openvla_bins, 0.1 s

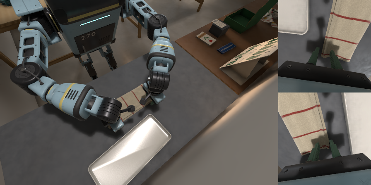R -123 147 621, -11 41 90, 57 77 -28, 33. L 59 40 688, -9 42 90, -58 -76 29, 35. Base. Camera 660, 5 -48 -88

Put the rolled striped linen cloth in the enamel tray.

129 119 128 125 130 127 152 133 115 127 126 128 128 82 128 128 128
